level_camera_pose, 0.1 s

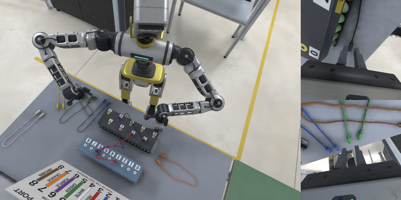R -281 1043 539, 31 87 39, -78 0 62, 23. L 148 1068 340, 0 99 -17, 22 17 96, 20. Base. Camera 1102, 8 89 45, 100 -9 0
R430761385531587539422500562023 L537767335500599483522517596020 B500500500

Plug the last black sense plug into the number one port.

L537771334500598483521517596020
